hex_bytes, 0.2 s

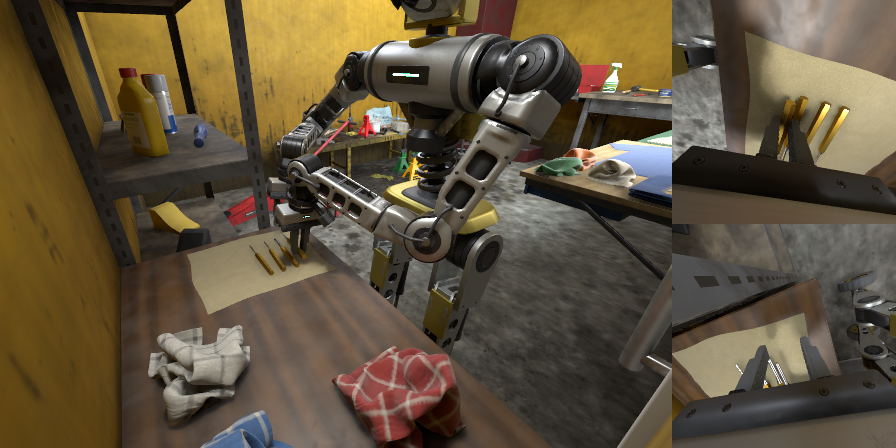R -151 411 810, -17 98 -11, 91 20 38, 45. L -101 415 675, -15 98 11, -86 -8 -50, 13. Base. Camera 1269, -1 46 89, 100 2 0

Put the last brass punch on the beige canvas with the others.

80080080080080080097D8048937F782980380EF00800800800
